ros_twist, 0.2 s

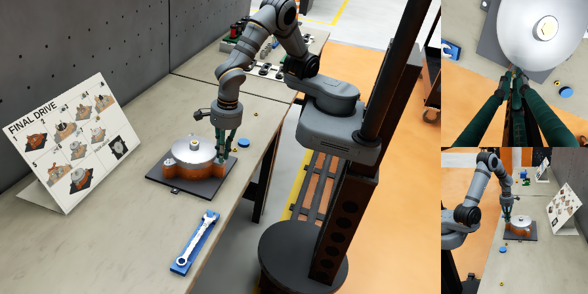R 364 298 95, 0 0 -100, 94 -35 0, 14. Base. Camera 63 1203 818, 26 -77 -58, -92 -37 8

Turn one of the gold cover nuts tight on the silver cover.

twist: {linear: {x: -0.005, y: 0.000, z: 0.019}, angular: {x: 0.00, y: 0.00, z: -0.03}}
gripper: {position: 0.017}
cmd_vel: {linear: {x: 0.000, y: 0.000}, angular: {z: 0.00}}
